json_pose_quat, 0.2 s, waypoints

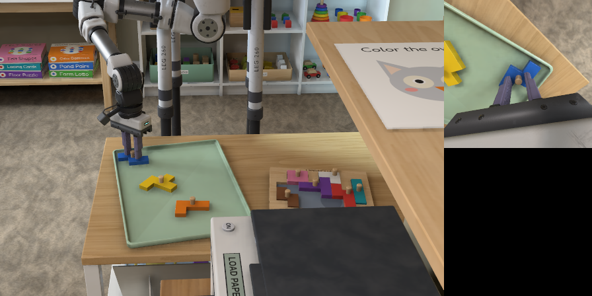R 595 -192 32, 1 0 -100, -54 -84 -1, 28. Base. Camera 2071 99 903, -87 -2 -50, -3 100 1
{"arm": {"position": [0.595, -0.192, 0.032], "rotation": [0.003, -0.960, 0.281, -0.005], "gripper": 0.028}, "base": [0.000, 0.000, 0.000]}

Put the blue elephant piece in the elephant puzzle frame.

{"arm": {"position": [0.595, -0.193, 0.032], "rotation": [0.002, -0.960, 0.281, -0.006], "gripper": 0.000}}
